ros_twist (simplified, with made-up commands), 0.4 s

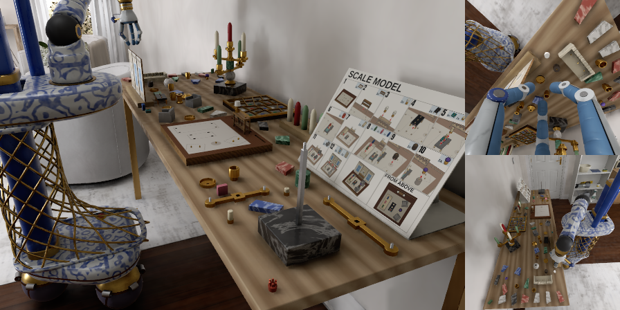R 353 493 990, 6 -13 -99, 96 26 2, 29, tips 0 -23 147, 20 11 147, -20 11 147. Base. Camera 56 -1485 1231, 35 84 -40, 92 -39 0

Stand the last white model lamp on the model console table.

twist: {linear: {x: -0.002, y: 0.018, z: -0.207}, angular: {x: 0.00, y: 0.00, z: 0.01}}
gripper: {position: 0.029}
thumb: {thumb_x: 0.000, thumb_y: 0.000, thumb_z: 0.000}
index: {index_x: 0.000, index_y: 0.000, index_z: 0.000}
middle: {middle_x: 0.000, middle_y: 0.000, middle_z: 0.000}
cmd_vel: {linear: {x: 0.000, y: 0.000}, angular: {z: 0.000}}
